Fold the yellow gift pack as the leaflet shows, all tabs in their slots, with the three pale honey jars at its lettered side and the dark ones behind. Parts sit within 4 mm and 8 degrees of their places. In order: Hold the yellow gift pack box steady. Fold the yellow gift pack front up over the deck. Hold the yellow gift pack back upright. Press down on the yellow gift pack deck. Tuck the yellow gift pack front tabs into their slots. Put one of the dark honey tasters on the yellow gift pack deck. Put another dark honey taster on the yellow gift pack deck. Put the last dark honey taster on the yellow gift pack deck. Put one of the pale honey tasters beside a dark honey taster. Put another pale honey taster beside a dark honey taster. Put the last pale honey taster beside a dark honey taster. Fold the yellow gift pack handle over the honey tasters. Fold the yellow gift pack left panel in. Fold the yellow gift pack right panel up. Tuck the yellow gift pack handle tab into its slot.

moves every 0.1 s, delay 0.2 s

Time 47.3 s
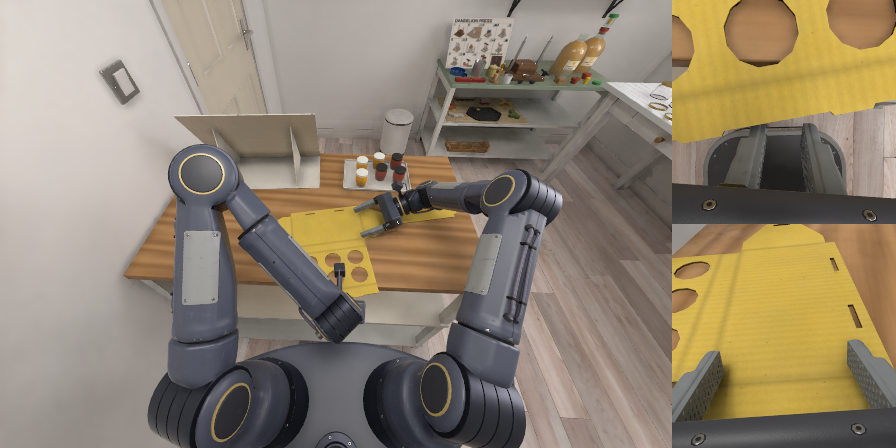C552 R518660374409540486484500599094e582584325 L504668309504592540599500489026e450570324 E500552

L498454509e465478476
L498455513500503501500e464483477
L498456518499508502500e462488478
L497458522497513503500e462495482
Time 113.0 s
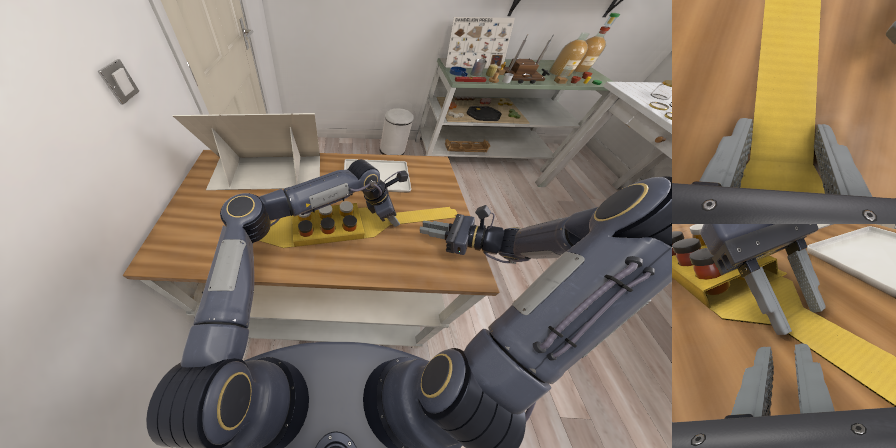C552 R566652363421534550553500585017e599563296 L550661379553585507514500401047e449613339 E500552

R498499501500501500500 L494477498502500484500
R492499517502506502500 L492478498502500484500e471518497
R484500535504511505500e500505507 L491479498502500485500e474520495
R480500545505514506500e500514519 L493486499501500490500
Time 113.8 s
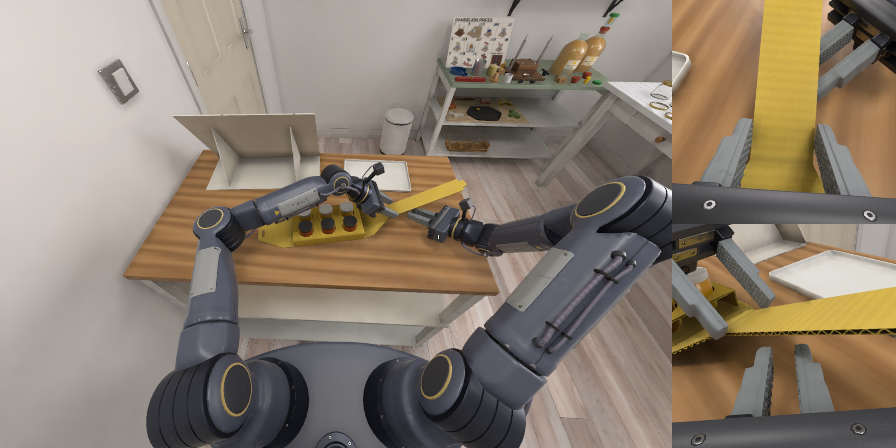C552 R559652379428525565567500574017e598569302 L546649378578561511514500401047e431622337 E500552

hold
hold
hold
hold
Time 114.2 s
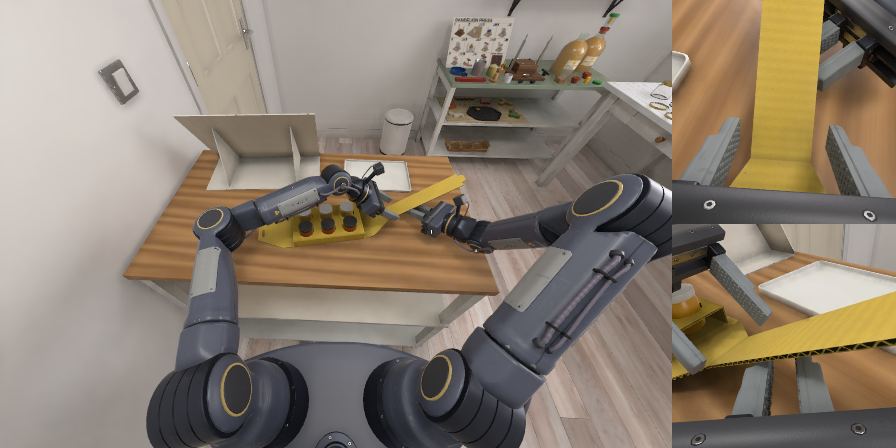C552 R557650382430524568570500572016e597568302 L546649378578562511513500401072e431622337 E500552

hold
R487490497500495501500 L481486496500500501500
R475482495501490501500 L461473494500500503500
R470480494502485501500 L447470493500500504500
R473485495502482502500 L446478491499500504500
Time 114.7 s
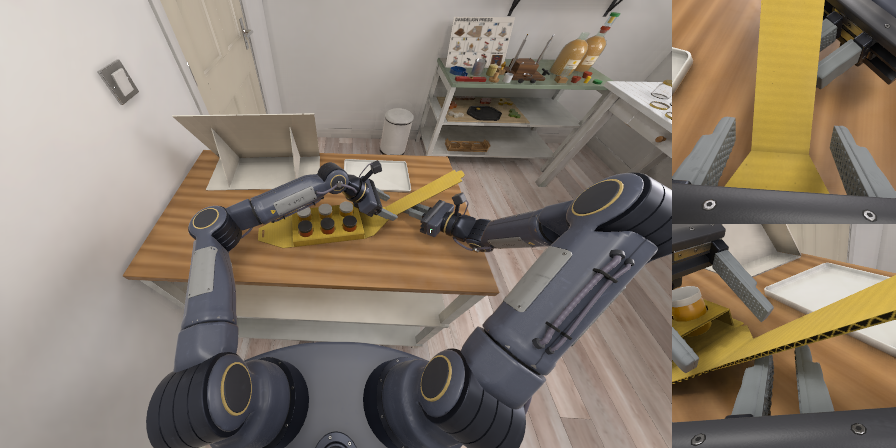C552 R554648381427524564566501575016e597567302 L541645378577562511514500401072e429621337 E500552

R477488495501480502500 L444487491499500504500
R478487495501480502500 L442493491499500504460e458499478
R480487495501481503500 L441497491499500504460e461502477
R479487495501481503500 L440497491499501504460
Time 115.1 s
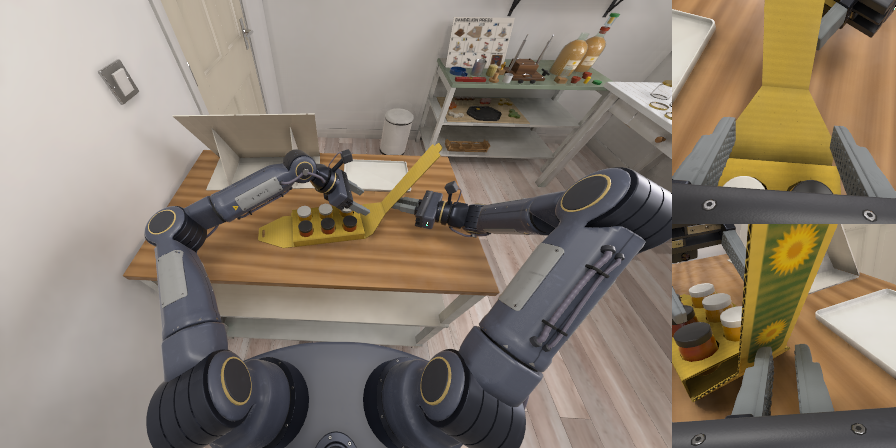C552 R544641379413521544545500589016e594567304 L519638375574567511514500401072e412614330 E500552

R479488495501481502500 L442497491500501503460
R478489495501480503500 L441499490500500503460
R477490495500480503500 L440499491499500504461
R477491495500481503500 L442499491499501504500
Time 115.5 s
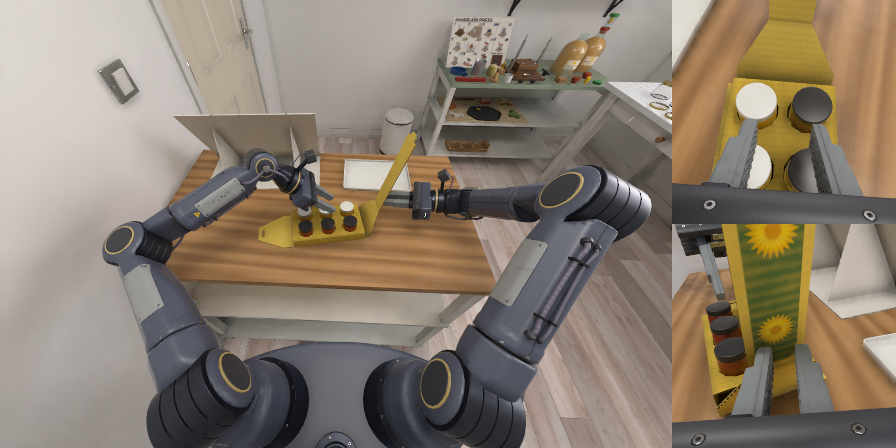C552 R535636377403517518518500598016e591570310 L495636371570570510514500401032e396614320 E500552

R477488495500483502500 L442504491499501504500
R478483495500486502500 L444510491499500504500e477508471
R482475496500491502500 L444517491499500505500e479511471
R486473497 L446523491499500504500
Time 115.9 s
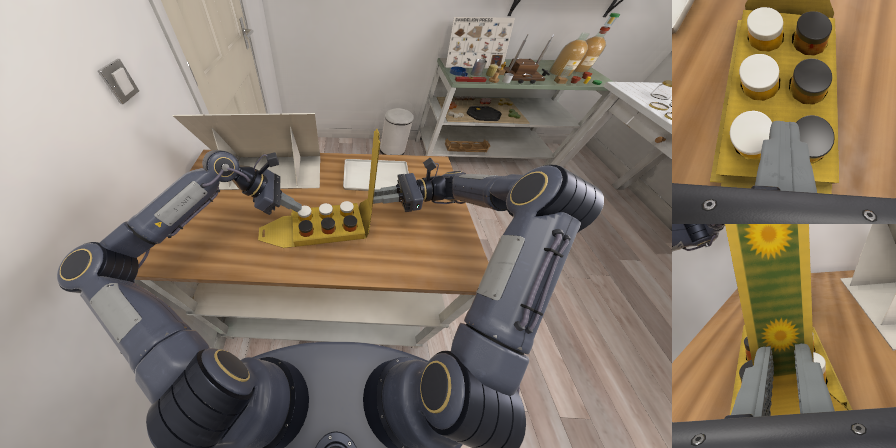C552 R526632376401513492492500600017e587576318 L471638368567574509514500401000e384614307 E500552

R484479497 L449528492499500504500
R478490496500500502500 L454529493499500504500
R474503496500500503500 L471520495
R475514496500500503500
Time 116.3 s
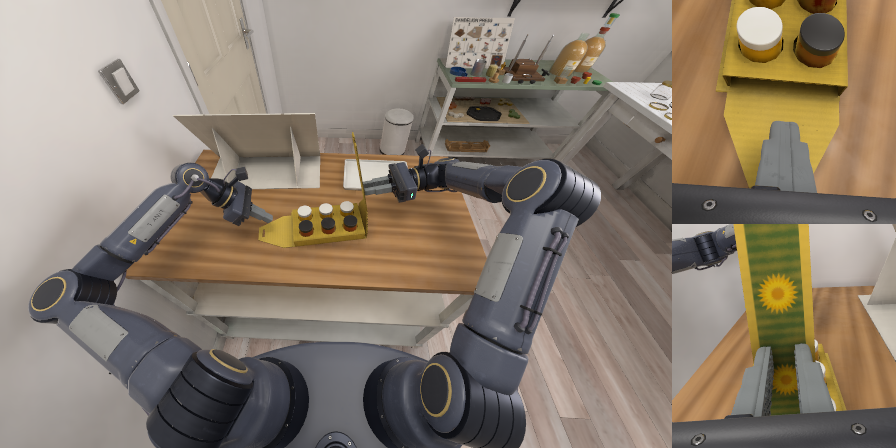C552 R519623375402512486486500599017e583573318 L449647365562578509514500401000e376619295 E500552

R479521496500501503500
R480524496
R483522496500500501500
R484520496
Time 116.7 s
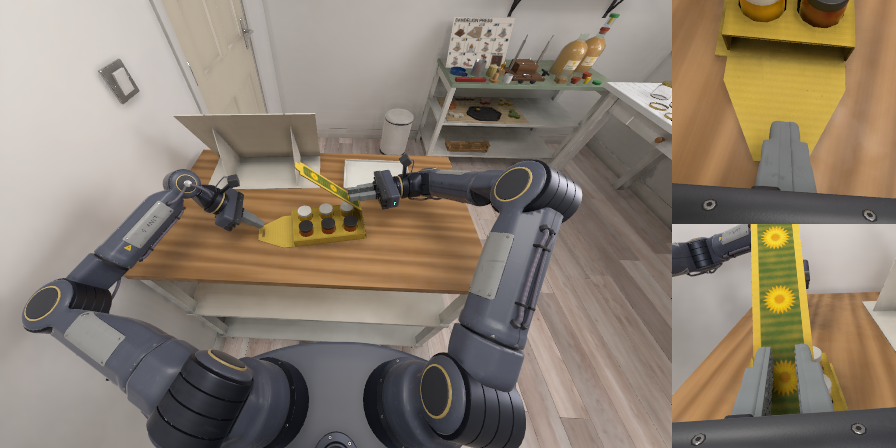C552 R509629373401507487487500599017e581576321 L444651364561579508514500401000e374620291 E500552

R486513497500500501500
R487507497
R493503498
L500499499
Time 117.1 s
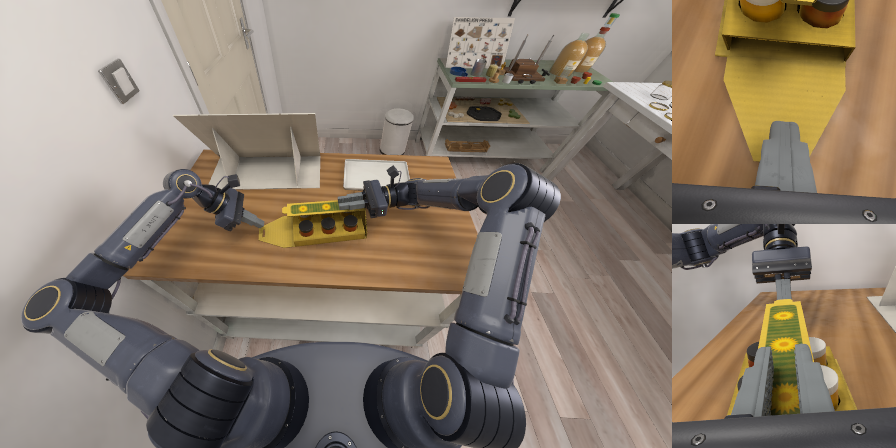C552 R502636372401506486486500599017e579580324 L445651364561579508514500401000e374620291 E500552

hold
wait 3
R502499499 L502499499
hold
hold
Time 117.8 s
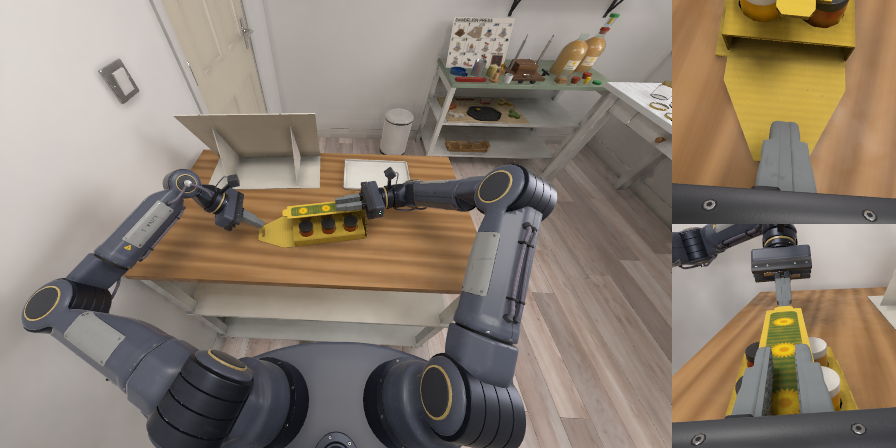C552 R501637372401506486486500599017e578581325 L444651364561579508514500401000e374620291 E500552

R501499499
hold
L501502499
L501512500
L501523500
L500524499
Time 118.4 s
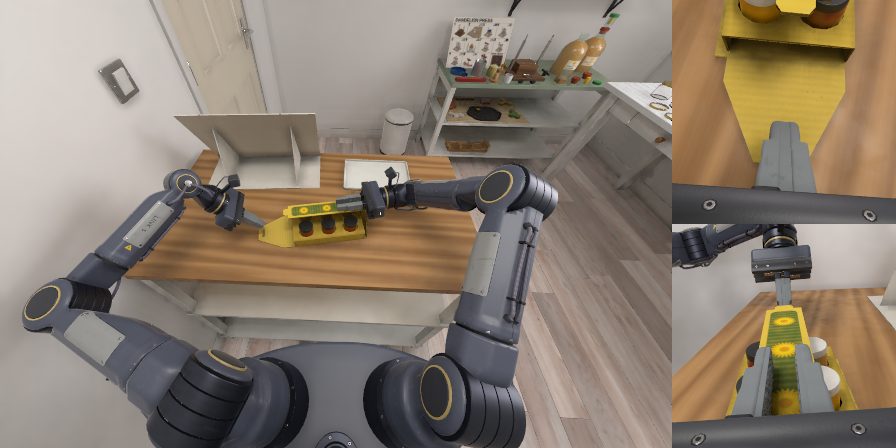C552 R501637372401506486486500599017e578581325 L445651364561579508514500401000e374620291 E500552

L500519498501500500516
L500511499
hold
hold
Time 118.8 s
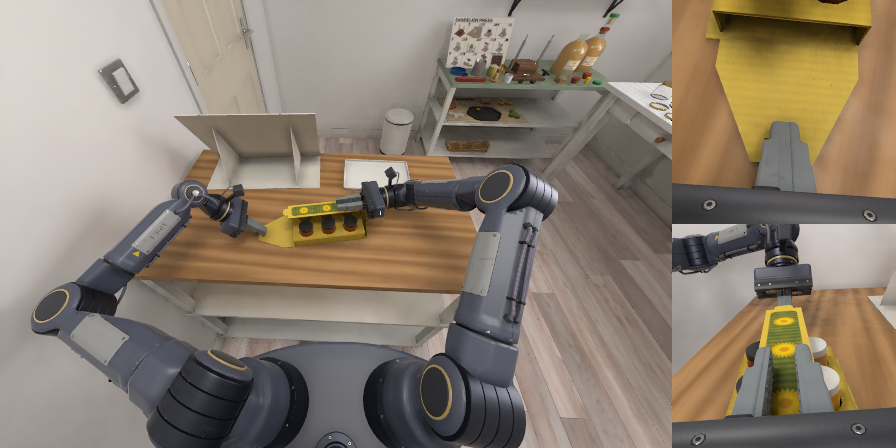C552 R501637372401506486486500599017e578581325 L445660364561578508514500401000e374625290 E500552

L501502498
hold
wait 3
L502492498498500506500
L504483498498500512500
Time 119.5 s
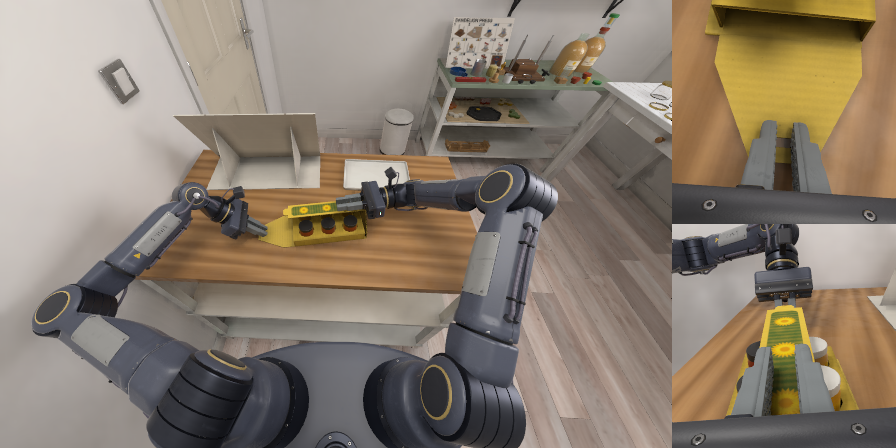C552 R501637372401506486486500599017e578581325 L445661365561578509514501401011e374626290 E500552

L506476499498500515500e509465518
L508476500498501515500
L511477501498501515500
L512479501498500514500
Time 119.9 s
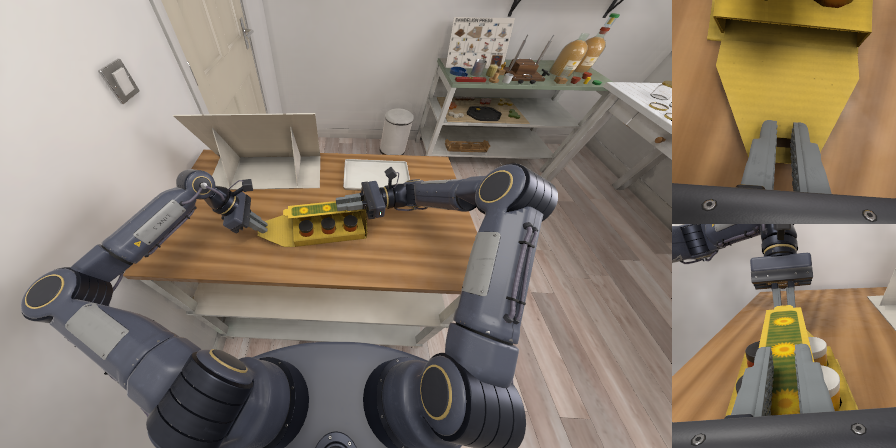C552 R501637372401506486486500599017e578581325 L446655365547588507514500401011e376616294 E500552

L509486500499500509500
L503495499500500502500
L495508498501500492500
L491516498502500486500
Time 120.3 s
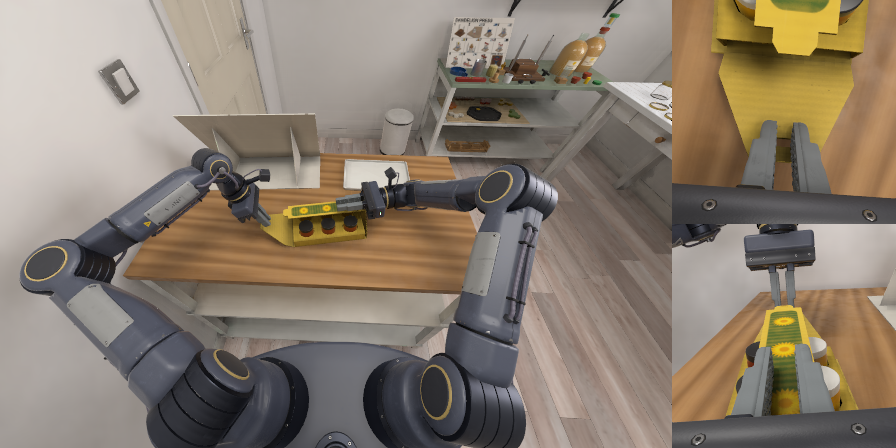C552 R501637372401506486486500599017e578581325 L449649365532595504514500401011e382604302 E500552

L492514498502500489500
L498505499501500495500
L500500499
L501499499500500500494
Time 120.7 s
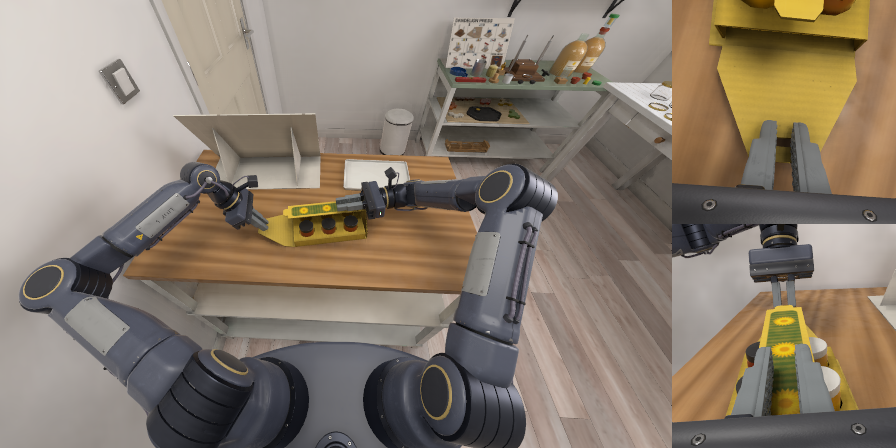C552 R501637372401506486486500599017e578581325 L447654365545589506514500401011e377612297 E500552

L501499499500500500494
L501499499500500500494
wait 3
L500499499500500500495
hold
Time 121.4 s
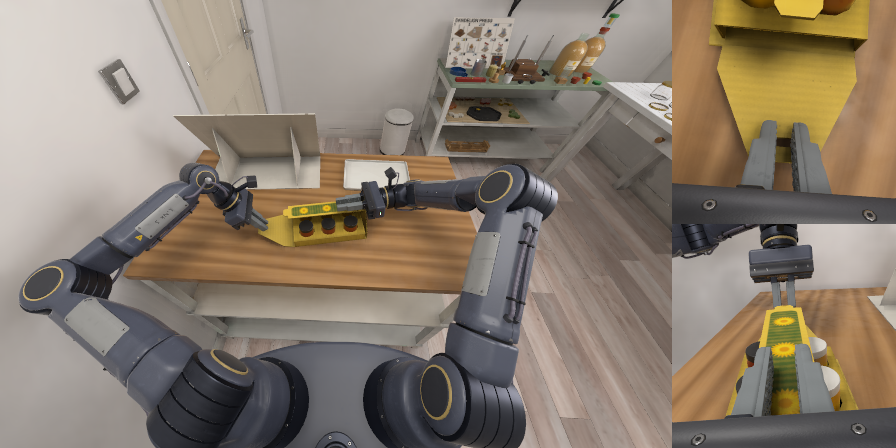C552 R501637372401506486486500599017e578581325 L447654365545589506514500401009e377612296 E500552

L499500499500500501536
L491502498499500504500
L483504496499500508500
L477505496499500510500
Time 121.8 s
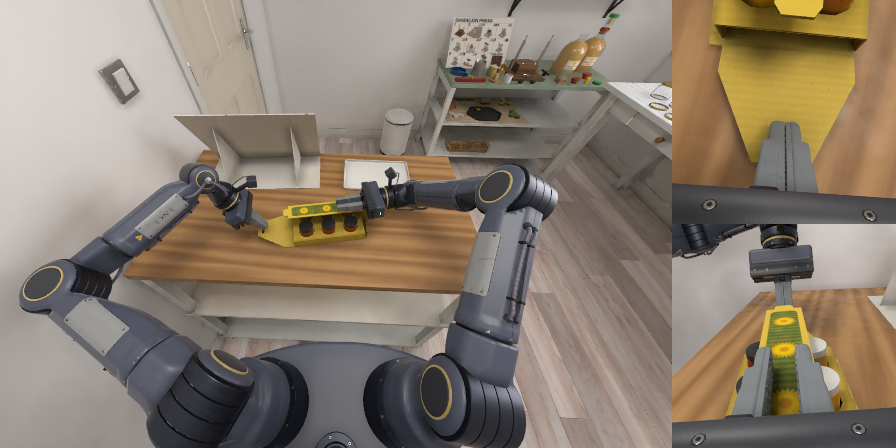C552 R501637372401506486486500599017e578581325 L446654365545589506514500401000e377612296 E500552

L478506496499500509500
L485514497499500507500e499503499
L494520498
L503514499
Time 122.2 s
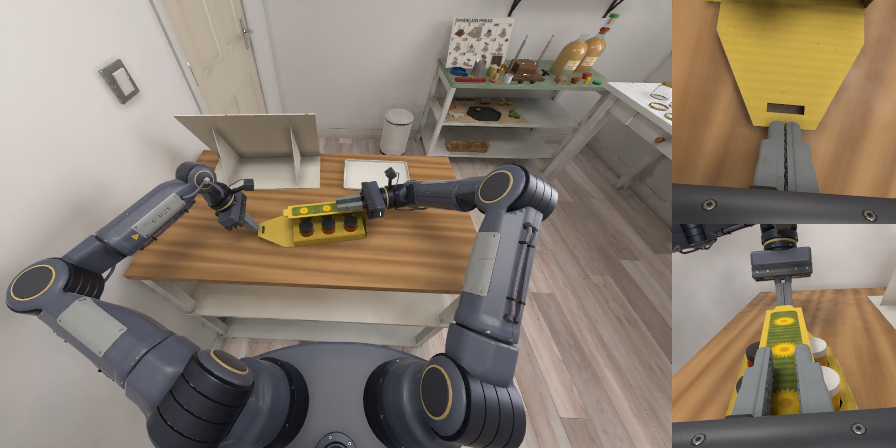C552 R501637372401506486486500599017e578581325 L438656363534594505514500401008e377608295 E500552

L507501500
L509486500500500497500
L510475501501500494500
L512471501501500492500
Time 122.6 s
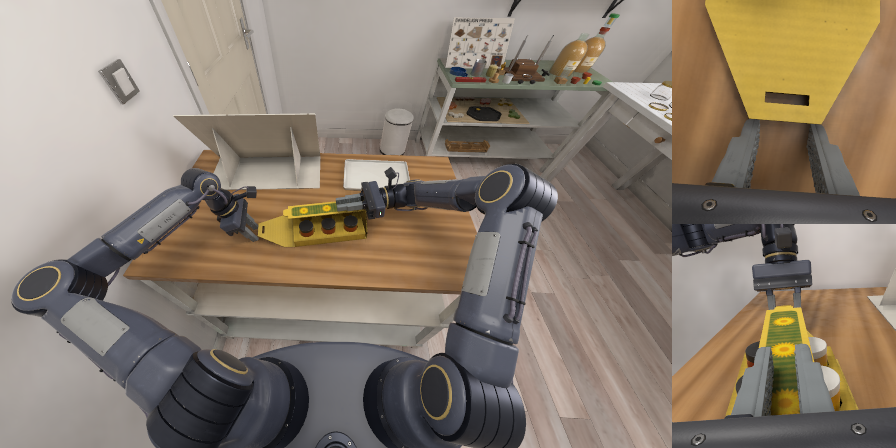C552 R501637372401506486486500599017e578581325 L438661363531595504514500401036e377611295 E500552

L516472501501500491500
L520474502501500491500
L523477503502500491500
L527480503502500491500
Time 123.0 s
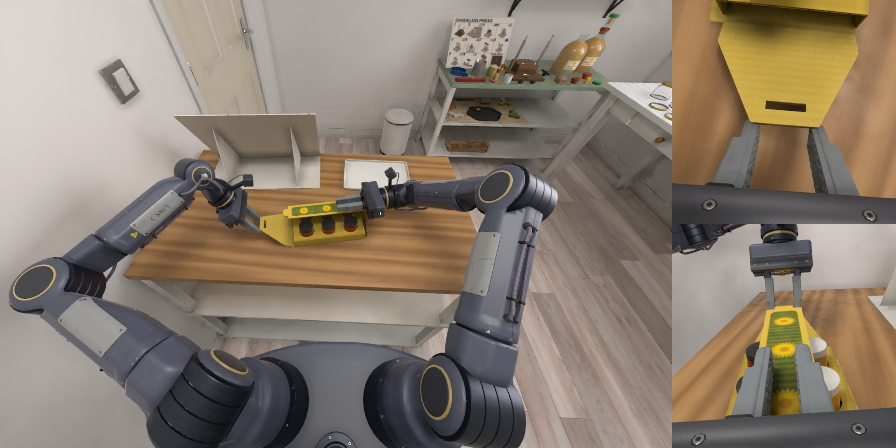C552 R501637372401506486486500599017e578581325 L443651364541591505514499401036e377609296 E500552

L527485502501500492500
L518491501501500495500
hold
L501499499500500499500
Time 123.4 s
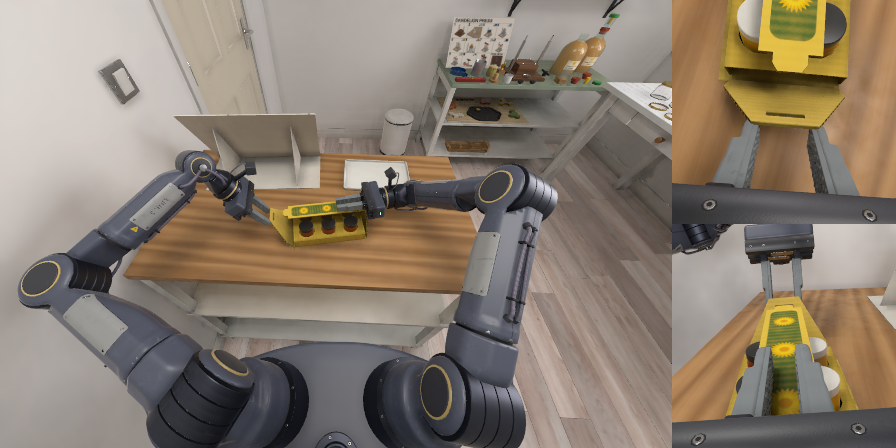C552 R501637372401506486486500599017e578581325 L453643365551586507514500401036e379609298 E500552

hold
L501499499
R502500499 L505498500
R503500499 L510497500500500499500e504504507
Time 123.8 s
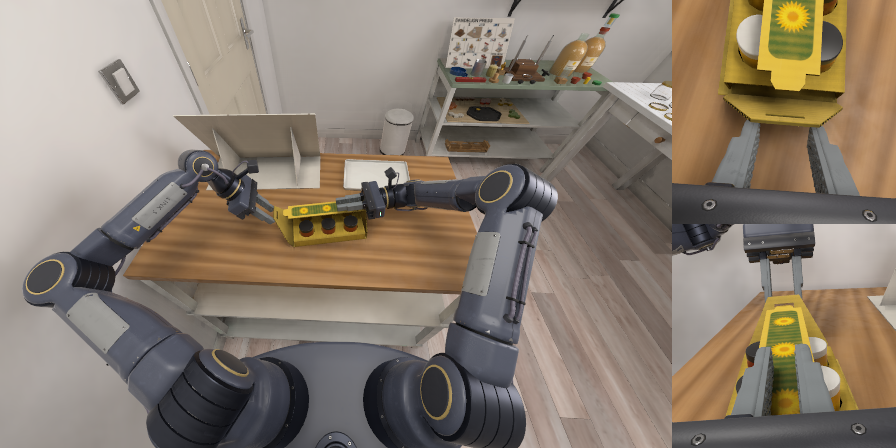C552 R501637372401506486486500599017e578581325 L454642366553584507514500401036e379610299 E500552

L513497501
L513498501
L513498501
L513498500
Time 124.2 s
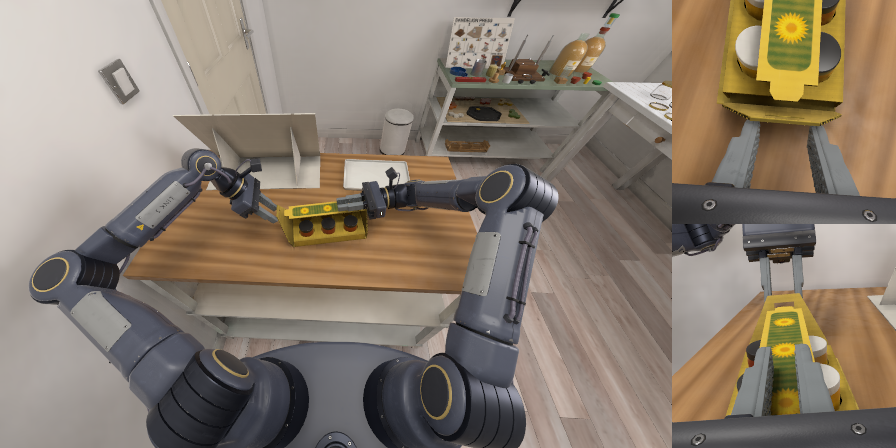C552 R502637372401506486486500599017e579581325 L457641366554584507514499401036e380610301 E500552

L513498501501500500500
L515498501
L512499500
hold
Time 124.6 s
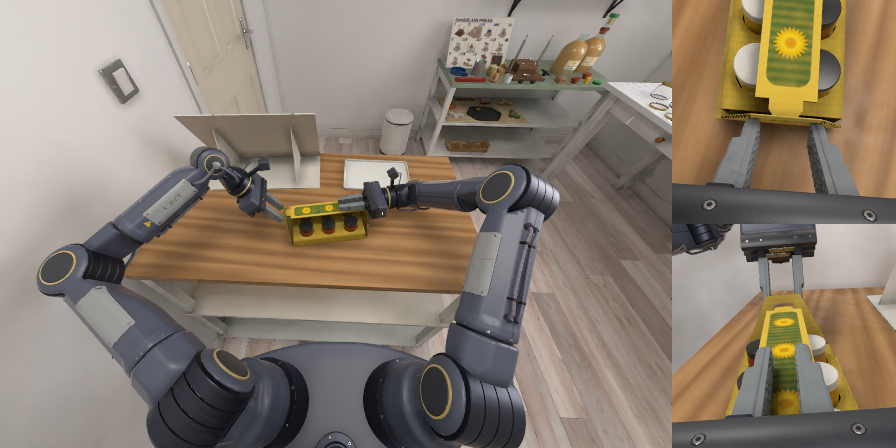C552 R503637373401506487487500599017e579581325 L462641367553584507514500401036e382609303 E500552

hold
hold
L501498499
R492498497 L495498498
L492499497
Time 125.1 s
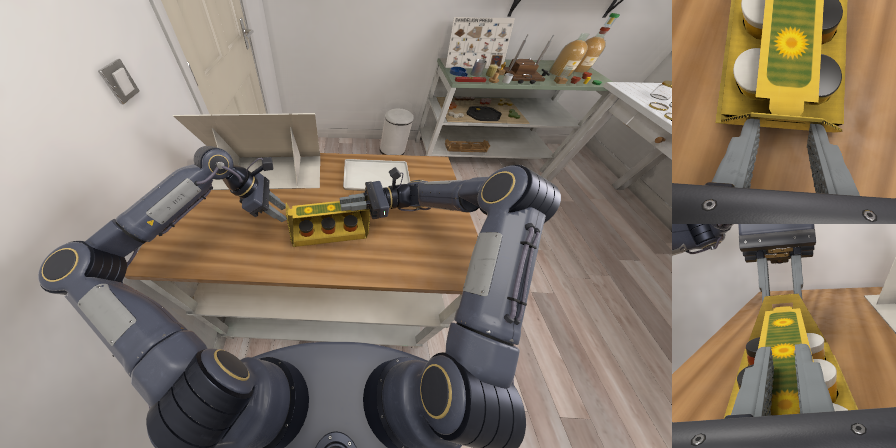C552 R504637373401506487487500599017e579581325 L463641367552585507514500401036e383609304 E500552

L491500497
L494500498
hold
hold
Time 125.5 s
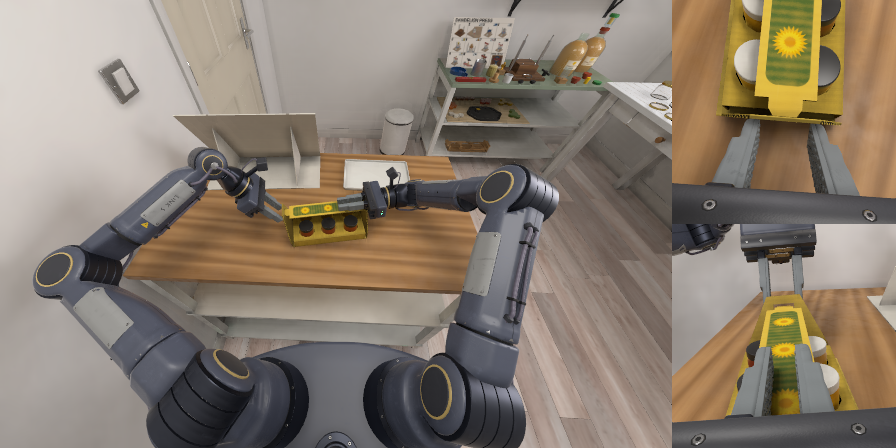C552 R502637372401506486486500599017e579581325 L460641366554584507514500401036e381609302 E500552

L506499500
L511498501
L514499501
L513499501
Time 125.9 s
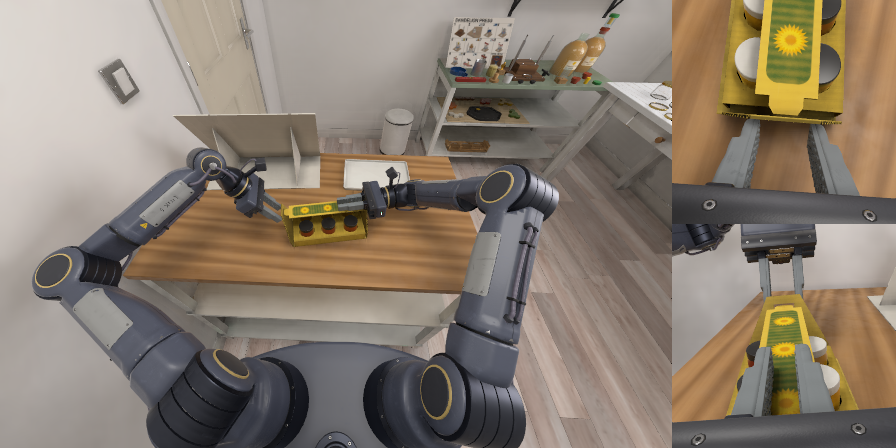C552 R502637372401506486486500599017e579581325 L460641366554584507514500401036e381609302 E500552

L509499500
hold
hold
hold
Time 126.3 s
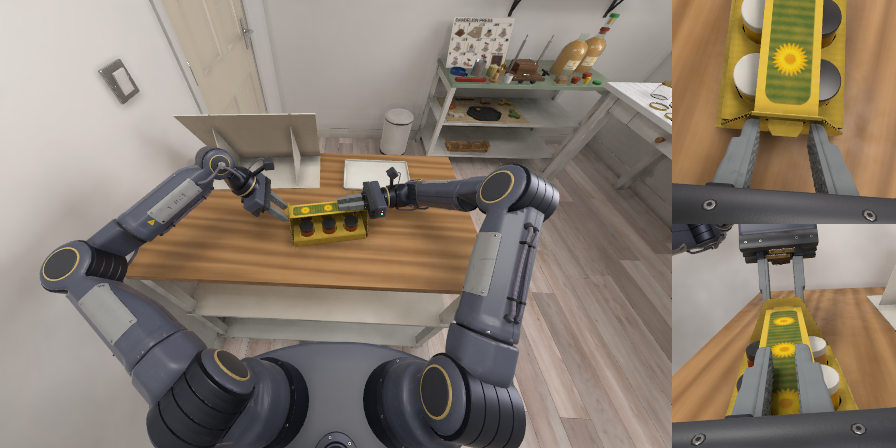C552 R502637372401506487486500599017e579581325 L464641367554584507514500401036e383609305 E500552

R511490500500500499525 L487497496500500499519
R523480499500501498540 L474493491500498499540
R533477493500504494540 L472486479500492500540
R534480486500506490540 L482479467501487499540e480488460
R534483481500508487540 L490475460501484499533e481484455
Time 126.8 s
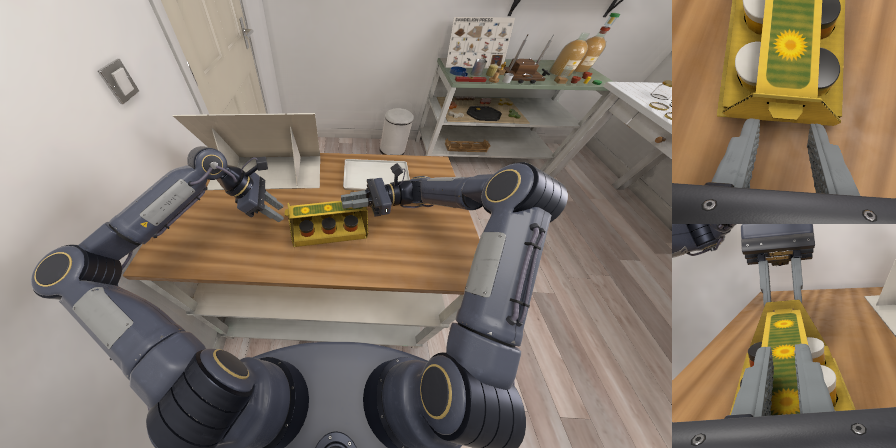C552 R507633372401508487487500599020e580578322 L459640366554584508515500401043e380608300 E500552

R534486479499509485540 L494475458500482499500
R534488478499509485527 L496475459500482499500
R534488478499509485500 L496475459500482499500
R534487478500509484500 L496474458500482498500
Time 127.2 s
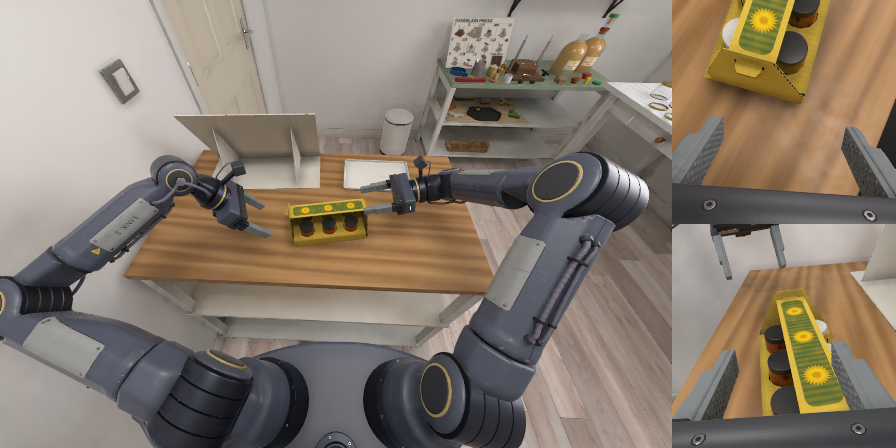C552 R521627366403525498498502600078e584562307 L453631351552583521536501407090e372601282 E500552

R533487479500509484500 L496477461500484499500
R534487478499509484500 L498485474500490499500
R532488480499509486500 L500494490
R521492487500506491500
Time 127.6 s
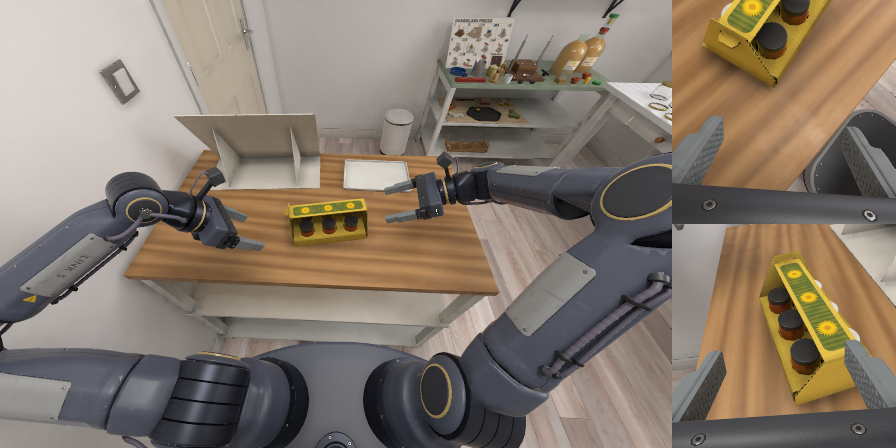C552 R535621357412546511513501599090e584549288 L451620334546582534559500419090e371592261 E500552

L500500500500500500500
hold
hold
hold
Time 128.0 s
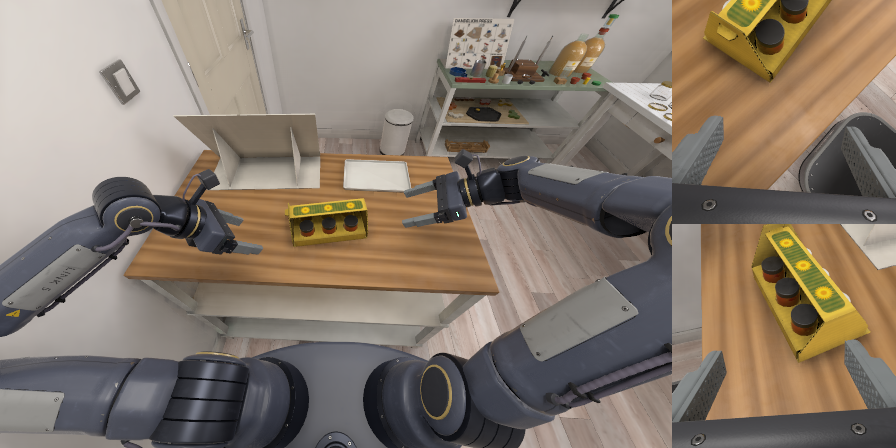C552 R544618352420557518522500598090e583544275 L451619332545582535562500421090e371592259 E500552

hold
hold
hold
hold
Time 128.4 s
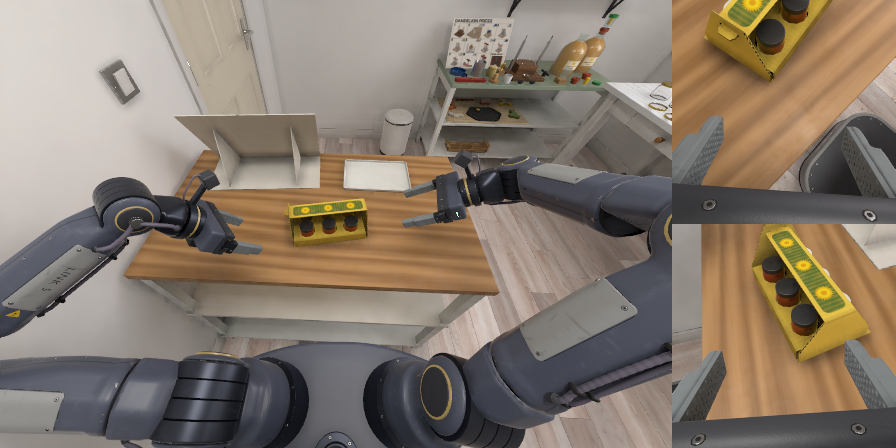C552 R543618352420557517521500598090e583544276 L451619332545582535562500421090e371592259 E500552

hold
hold
hold
hold
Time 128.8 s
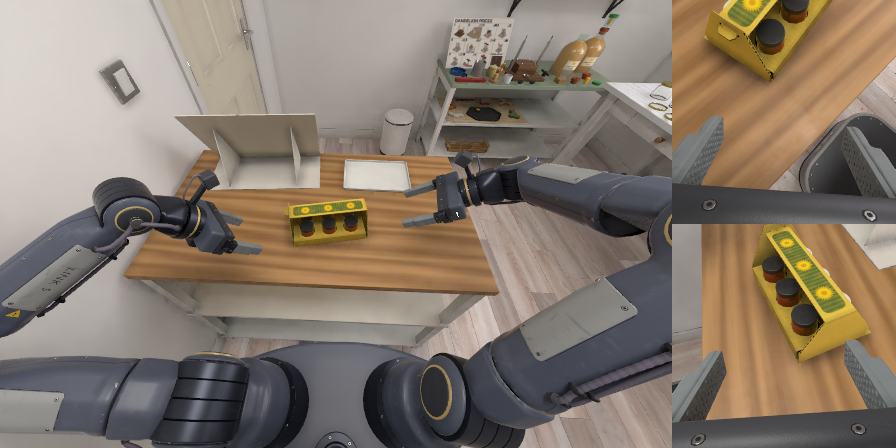C552 R543618352420557517521500598090e583544276 L451619332545582535562500421090e371592259 E500552

done
